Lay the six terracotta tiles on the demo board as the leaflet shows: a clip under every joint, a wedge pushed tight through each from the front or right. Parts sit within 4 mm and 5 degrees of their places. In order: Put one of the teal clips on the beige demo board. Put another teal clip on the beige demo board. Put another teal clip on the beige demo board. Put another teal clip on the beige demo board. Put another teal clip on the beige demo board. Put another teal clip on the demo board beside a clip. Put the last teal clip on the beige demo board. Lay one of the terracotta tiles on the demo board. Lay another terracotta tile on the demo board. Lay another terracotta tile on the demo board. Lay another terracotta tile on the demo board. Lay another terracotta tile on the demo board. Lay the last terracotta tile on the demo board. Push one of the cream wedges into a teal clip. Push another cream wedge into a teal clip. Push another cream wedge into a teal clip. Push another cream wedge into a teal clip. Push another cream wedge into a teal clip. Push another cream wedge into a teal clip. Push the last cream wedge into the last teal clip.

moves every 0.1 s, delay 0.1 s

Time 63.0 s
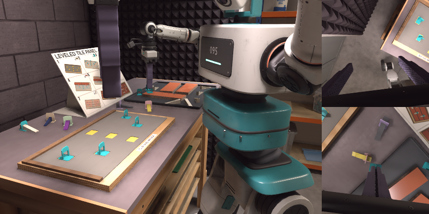C518 R482573543501600500479500598003e547518579 L478525353500600500476500597128e546477329

R473500450500509501500
R476500449499510501500
R478500449499510500500
R479500448499510500500
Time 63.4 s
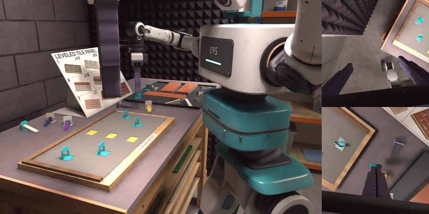C518 R471573520500600500494500600003e520522575 L478525353500600500476500597128e546477329

R480500447500510500500e445505474 Le499500500
R482500447500510501500
R485500446500510501500
R487500446499509501500
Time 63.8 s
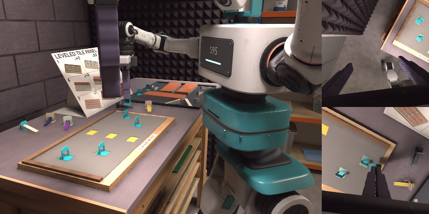C518 R464573500500600501507499600003e501524565 L478525353500600500476500597128e546477329

R488500445499509501500
R491500444499510500500e464497456
R492500444499510500500e469490456
R494500445499509501500e474490455 Le500499500
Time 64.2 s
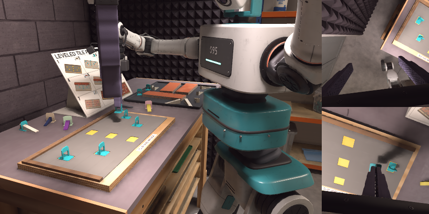C518 R459573472501600501524499597003e479523541 L478525353500600500476500597128e546477329

R496501448499508501500e479494456
R498502456499507501500
R499505466499506500500
R500512478499504500500
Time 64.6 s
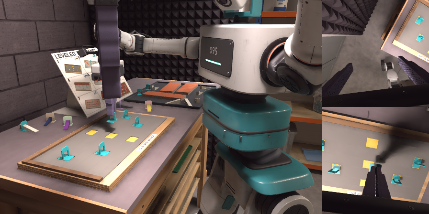C518 R457574452500600500535500594003e472521524 L478525353500600500476500597128e546477329

R500517489
R499515496
R500510499
R500505500
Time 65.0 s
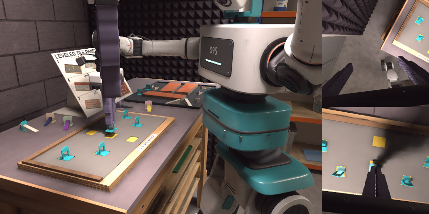C518 R457580449500600500536500593003e471524522 L478525353500600500476500597128e546477329

hold
R500500500
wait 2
R500502500500502500500
R500504500
R500507500500501500500
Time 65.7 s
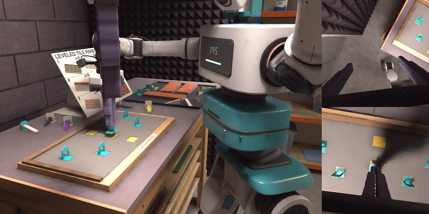C518 R457581449500600500538500593003e471525522 L478525353500600500476500597128e546477329

R499509500500501500500
R499508500
R500505500
hold
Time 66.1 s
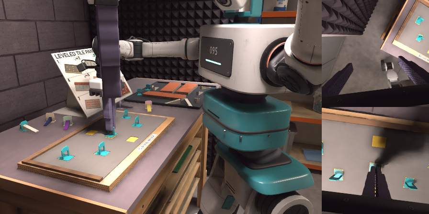C518 R457584449500600500538500592003e471526522 L478525353500600500476500597128e546477329

R500501501
hold
hold
R500501500501500500531
hold
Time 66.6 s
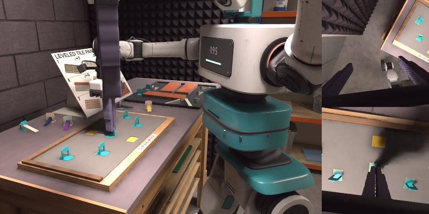C518 R457585449500600500538500592003e471526522 L478525353500600500476500597128e546477329

R500501500500500500500
hold
hold
hold
R500494500
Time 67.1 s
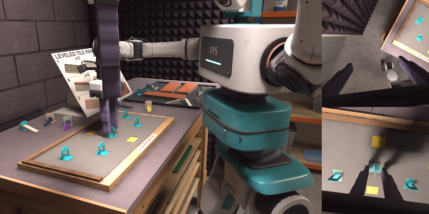C518 R457585449500600500538500592034e471526522 L478525353500600500476500597128e546477329

R500489501
R501484507
R502481515500500500503
R503485527
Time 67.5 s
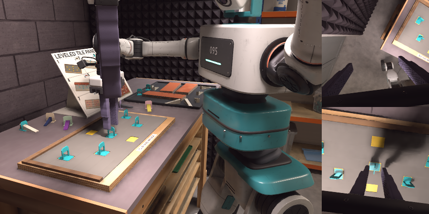C518 R457579451500600500538500592034e472524525 L478525353500600500476500597128e546477329

R505494538500500500506
R506498548
R507500555
R508500558
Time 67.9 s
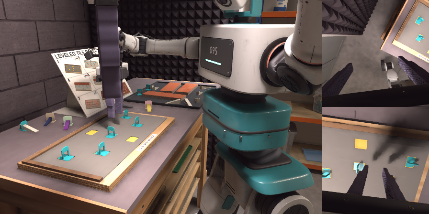C518 R460576469499600500538501592040e481524544 L478525353500600500476500597128e546477329

R507500558
R507500558
R507500559
R507500559
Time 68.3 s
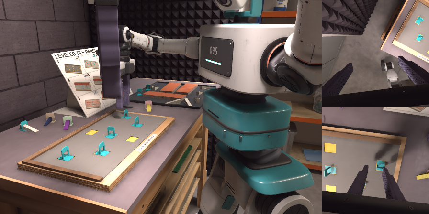C518 R463576495499600499538501592040e500524564 L478525353500600500476500597128e546477329

R508500558
R507500558
R507500558
R507500558
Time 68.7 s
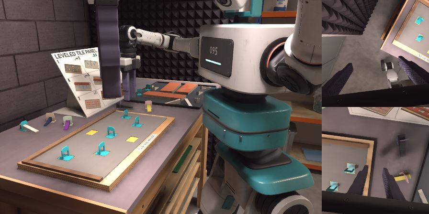C518 R467576522500600500538501592040e522522575 L478525353500600500476500597128e546477329

R507500559
R507500559e538497508
R507500558e533500505
R507500558e529501503
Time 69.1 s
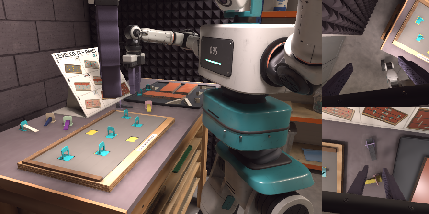C518 R470577545500600500538501592040e536520578 L478525353500600500476500597128e546477329

R507500559
R507500559
R507500558
R507499558
